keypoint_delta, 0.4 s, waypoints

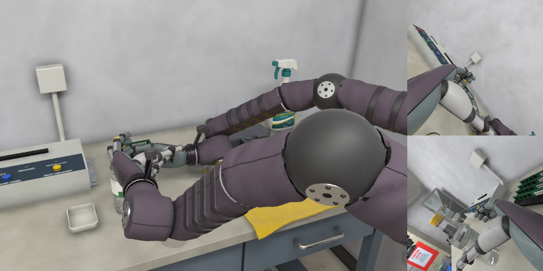R -177 567 905, -62 0 -78, -78 0 62, 107, tips 15 -19 139, 21 103 141, 4 103 140, -12 104 136, -28 102 121. L -113 430 781, 38 4 93, 93 0 -38, 114, tips 15 24 137, 21 -109 141, 4 -109 140, -13 -110 136, -28 -111 118. Camera 682, 0 46 89, 100 0 0

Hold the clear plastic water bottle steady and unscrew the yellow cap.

R455504442489500509509499494t500505500i500492500m500492500r500492500l500492500 L500500500t500500500m500500500r500500500
